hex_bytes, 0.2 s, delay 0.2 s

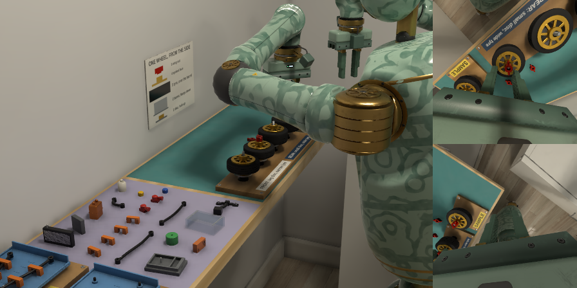R 361 428 1646, 0 100 0, 94 0 35, 29. L 170 463 1470, 1 100 0, -97 1 -25, 30. Camera 558, -1 36 93, 100 1 0

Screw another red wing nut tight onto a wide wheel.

8027FB801800800800BD08147907FE7F9807652B98
